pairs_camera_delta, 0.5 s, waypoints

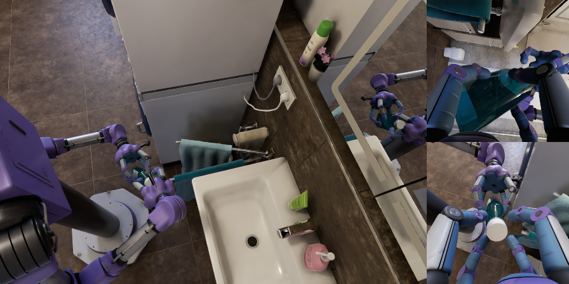R -264 172 1125, -46 -21 86, 82 27 50, 62, tips 0 -41 179, 40 0 179, 0 41 179, -41 0 179. L -326 162 1230, 58 76 -29, 70 -64 -30, 62, tips 0 42 178, 37 4 177, -5 -40 177, -40 -5 177. Camera 1958, 7 -42 -91

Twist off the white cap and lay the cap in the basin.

R: position x=+2 y=+0 z=-4 rotation rx=-23.0 ry=-8.5 rz=+24.5 grip=+1 thumb thumb_x=+0 thumb_y=+0 thumb_z=+0 index index_x=+0 index_y=+0 index_z=+0 middle middle_x=+0 middle_y=+0 middle_z=+0 ring ring_x=+0 ring_y=+0 ring_z=+0 | L: position x=+1 y=-1 z=+0 rotation rx=+0.5 ry=+0.0 rz=-0.2 grip=-15 thumb thumb_x=-1 thumb_y=-30 thumb_z=-15 index index_x=-36 index_y=-21 index_z=-22 middle middle_x=+21 middle_y=+37 middle_z=-20 ring ring_x=+37 ring_y=+25 ring_z=-23
